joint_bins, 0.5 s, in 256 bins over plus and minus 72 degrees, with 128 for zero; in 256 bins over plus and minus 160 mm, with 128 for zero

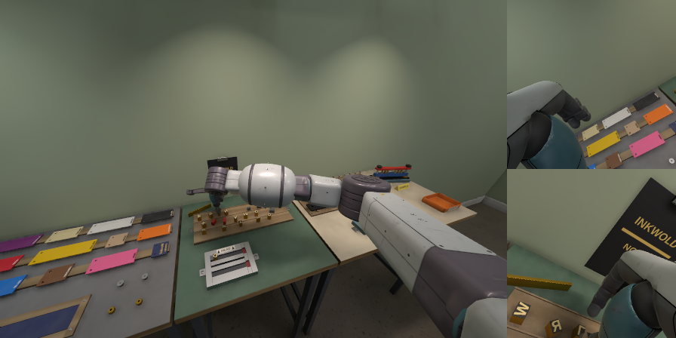R joints 97 35 -82 97 37 -78 77, 835 -95 65, 5 0 -100, 98 -21 5, 12, tips 21 35 153, 23 81 155, 9 54 92. L joints 122 77 -56 122 87 -97 43, 560 378 478, 0 0 -100, -100 0 0, 119, tips 22 14 152, 30 -130 154, 6 -130 154. Torso joints 461. Camera 211 -32 597, 82 -31 -48, -35 -94 0

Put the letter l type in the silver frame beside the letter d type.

126 127 128 127 126 129 129 28 128 128 128 128 128 128 128 128 128 128 128 128 128 128 128 128 255 128 128 128 128 128 128 128 128 128 128
